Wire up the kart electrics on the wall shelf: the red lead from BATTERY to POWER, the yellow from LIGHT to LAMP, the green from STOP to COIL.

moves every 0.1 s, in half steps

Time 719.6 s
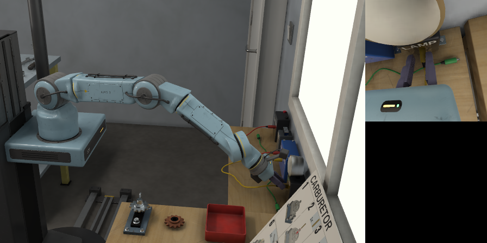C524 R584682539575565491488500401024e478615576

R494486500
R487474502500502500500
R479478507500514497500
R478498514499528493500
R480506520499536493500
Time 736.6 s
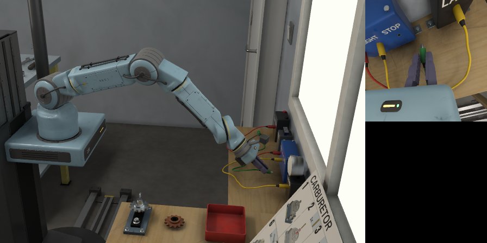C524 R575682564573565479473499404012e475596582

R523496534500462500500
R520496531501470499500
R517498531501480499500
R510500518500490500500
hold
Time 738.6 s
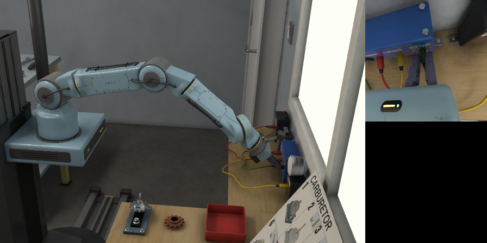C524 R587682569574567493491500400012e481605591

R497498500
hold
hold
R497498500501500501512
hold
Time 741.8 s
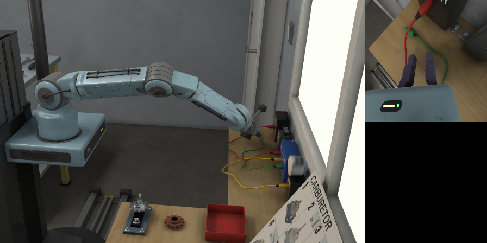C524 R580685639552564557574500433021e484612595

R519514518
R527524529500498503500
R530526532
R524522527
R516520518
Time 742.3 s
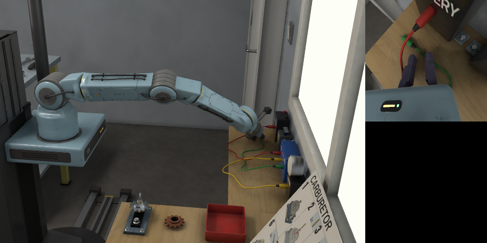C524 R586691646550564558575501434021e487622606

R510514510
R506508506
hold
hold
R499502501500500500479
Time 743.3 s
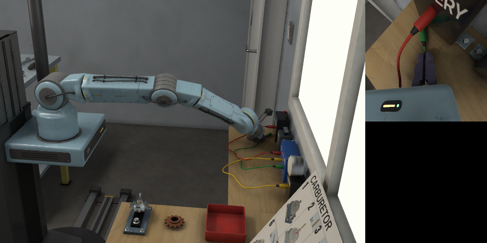C524 R588693647551564557575500433003e488626608

R494496492
R484494482
R476494471
R470496468
R477498475
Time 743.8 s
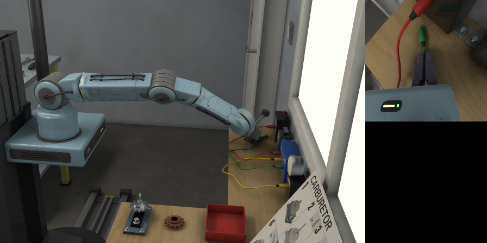C524 R583692642551564557575500433003e486619600

R486498483500500500523
R494492494
R497482497
R500478500
R500480500
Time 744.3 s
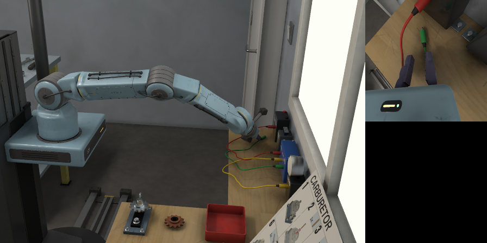C524 R581688640551564557575500433026e485615597

R500488500
R500496500
hold
hold
R509508506500500500494
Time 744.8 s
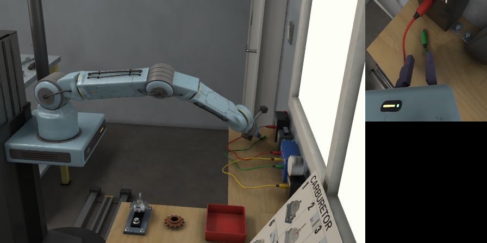C524 R581687640551564557575500433026e485614597

R518518510
R529520522
R533516529
R527514527
R519514518
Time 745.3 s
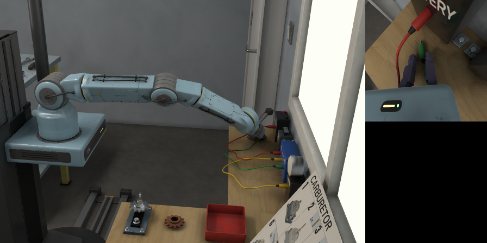C524 R588692646551564557575501433020e488625607

R510510510
R504506507
R503502503
hold
hold
R500500500500500500480
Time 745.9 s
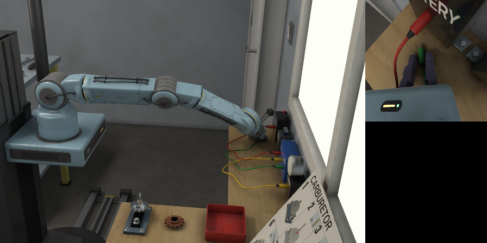C524 R589693647551564557575500433020e488628610

hold
hold
hold
hold
hold
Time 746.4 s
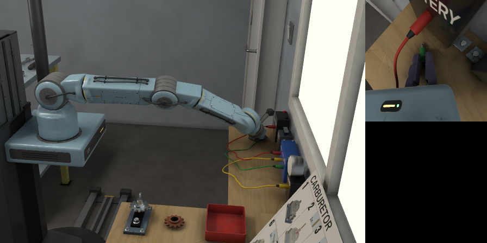C524 R589693647551564557575500433011e488628610

hold
hold
R499486499499504501500
R496470499497508503500
R494466492493518507500
R494472480490530510500
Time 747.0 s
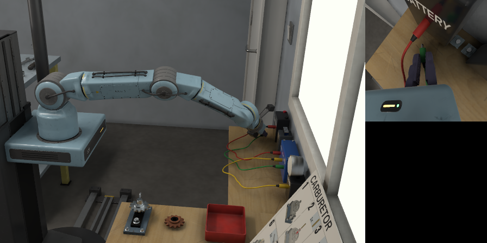C524 R589688645554568549567500426011e488620610

R495476473490536510500
R494482469493536510500
R493486465494538509500
R491488463496538507500
R490490462497538503500
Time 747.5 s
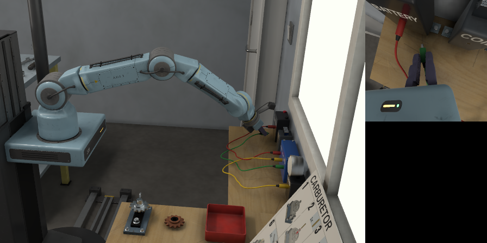C524 R587683636562575525538500407011e485604617

R490494462500538497500
R490494462501538493500
R491496463503538491500
R493498465501536490500
R494498466498534487500
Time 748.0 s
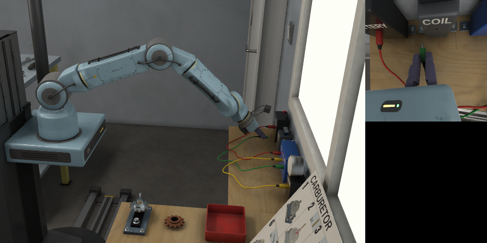C524 R584682626572569503504500400011e482596622

R498498467498528487500
R503500472500520492500
R504500482500510494500
R501500496
R499500499500500500500
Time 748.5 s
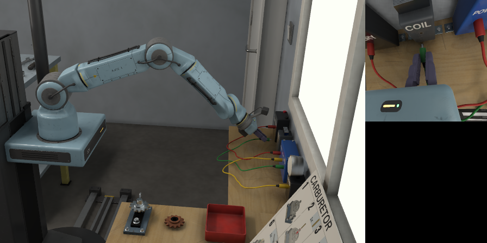C524 R584681621576565493491499400011e482596622

hold
hold
R511502497500502500500
R523502497501502501500
R524502498501502501500
R521498498
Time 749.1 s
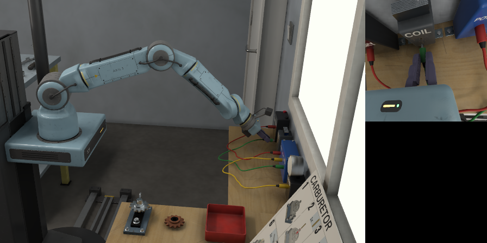C524 R588682620575565492490500401011e483600627

R518498498
R517498500
R516500498
R517500500
R517500500
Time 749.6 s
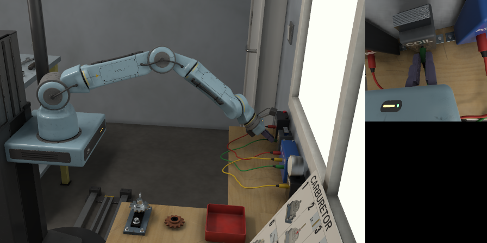C524 R591682620575566492490500401011e484605632

R517500500
hold
hold
R503500500
R499500501
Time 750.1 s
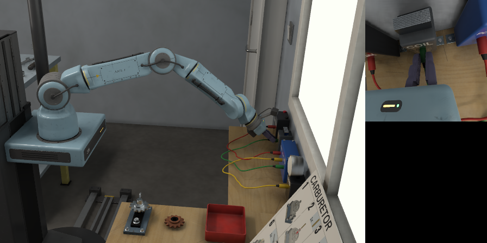C524 R592682620575566492490500401011e484606632

R497498500
hold
hold
R496498501500500500513
hold
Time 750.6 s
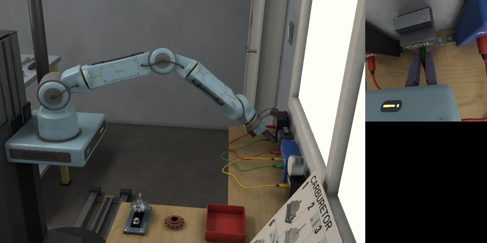C524 R592682620575565492489500401014e484605632

hold
hold
hold
R496490499
R490478499
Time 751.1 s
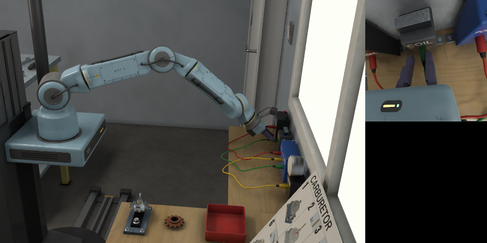C524 R591680620575565492489500401024e484604631

R476462499
R462452499
R448442502
R441440503
R438440506
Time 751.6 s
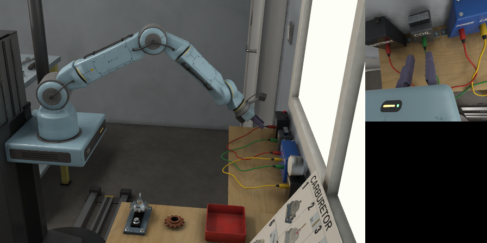C524 R579666621576565492490500401024e476584625

R442446505
R456460505
R475478500
R490492502
hold
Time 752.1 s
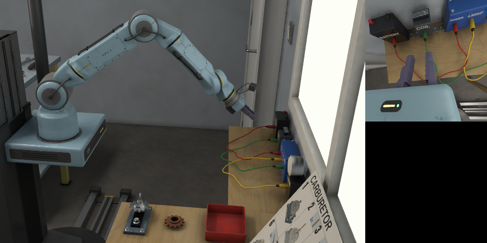C524 R571658622575565492490500401024e469572622

hold
hold
hold
hold
hold
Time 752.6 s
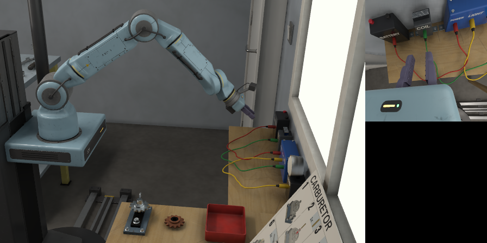C524 R571658622575565492490500401024e469572623

hold
hold
hold
hold
hold
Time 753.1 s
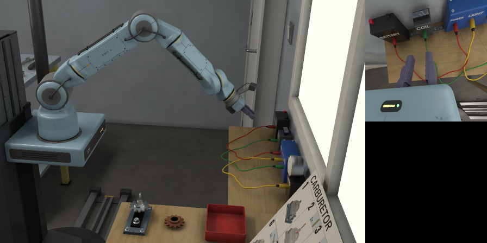C524 R571658622575565492490500401024e469572623

done
